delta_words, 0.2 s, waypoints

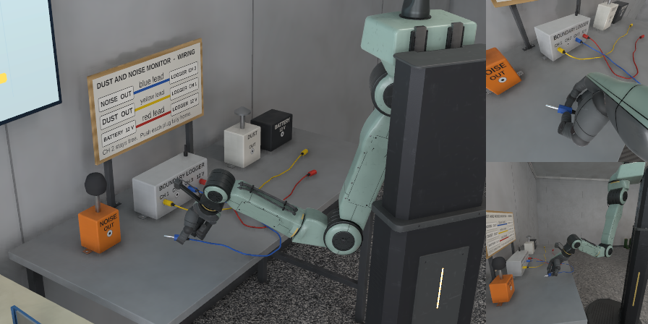R -171 1055 1729, -50 85 -16, 16 27 95, 3, tips 22 39 128, 26 68 131, 8 55 75, -14 52 67. Base. Camera 1120, 0 42 91, 100 0 0

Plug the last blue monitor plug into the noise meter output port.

R left 36 up 7 away 3 tipnear 6 cw 6 tipleft 1 close 3t503518491i502482489m500500500r500499500 B500500500
